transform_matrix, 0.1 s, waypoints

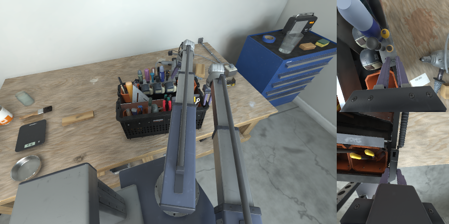R 415 588 240, 0 -1 -100, 99 -17 0, 21. L 301 882 256, -34 13 -93, 37 93 0, 15. Camera -15 75 934, 21 59 -78, 94 -33 0
right matrix: 0.172 0.985 0.003 0.415 0.985 -0.172 -0.005 0.588 -0.004 0.004 -1.000 0.240; gripper: 0.021
left matrix: -0.865 0.367 -0.341 0.301 0.342 0.930 0.134 0.882 0.366 0.000 -0.931 0.256; gripper: 0.015

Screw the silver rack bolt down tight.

right matrix: 0.179 0.984 -0.003 0.415 0.984 -0.179 0.000 0.588 0.000 -0.003 -1.000 0.240; gripper: 0.018
left matrix: -0.926 0.093 -0.365 0.300 0.085 0.996 0.037 0.882 0.367 0.003 -0.930 0.256
